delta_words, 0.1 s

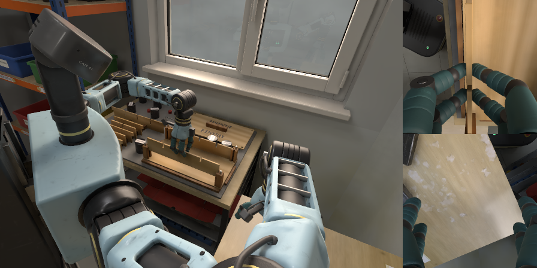R 175 494 330, 0 100 0, -55 0 83, 112, tips 19 -66 131, 19 66 131, -19 66 131, -19 -66 131. L -46 575 725, -3 100 -2, 45 3 89, 0, tips 19 7 130, 19 -8 131, -19 -8 131, -19 7 130. Base. Camera 700, 3 56 83, 100 -6 0

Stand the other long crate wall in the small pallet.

R right 0 tipaway 0 L left 1 down 24 tipright 1t500474483i500542464m500540466r500462468 B500500500
